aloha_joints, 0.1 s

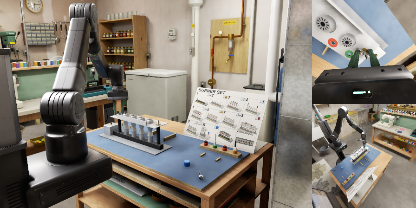R joints -37 45 83 0 51 169, 514 264 158, 0 0 -100, -74 67 0, 29. Torso joints 479. Base. Camera -365 -853 524, 71 67 -22, 68 -73 -2
[-0.649, 0.792, 1.457, 0.002, 0.890, 2.956, 0.26, 0.479, 0.000, 0.000, 0.000]

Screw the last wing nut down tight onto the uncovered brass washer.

[-0.648, 0.757, 1.450, 0.003, 0.932, 2.957, 0.26, 0.479, 0.000, 0.000, 0.000]
